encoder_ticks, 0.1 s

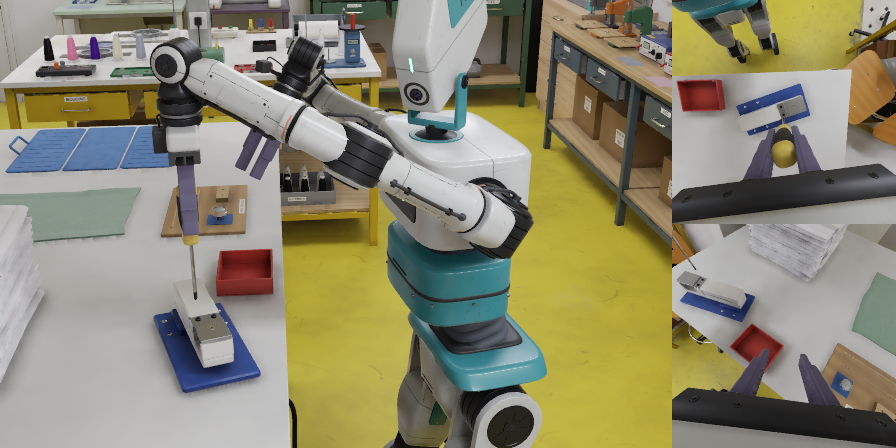R joints 108 65 -61 132 -80 98 53, 390 -216 202, 52 16 -84, 29 -96 0, 55. L joints 123 13 -96 43 -68 114 -152, 548 164 255, 0 0 -100, 8 100 0, 29. Torso joints 396. Base. Camera 646 1449 791, -23 -89 -39, -97 26 -1
3274,2783,1358,3547,1143,3161,2650,55,3446,2198,951,2535,1269,3345,317,29,396,0,0,2048

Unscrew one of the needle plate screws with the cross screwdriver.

3274,2783,1358,3548,1143,3161,2650,55,3446,2198,951,2535,1269,3345,318,10,396,0,0,2048
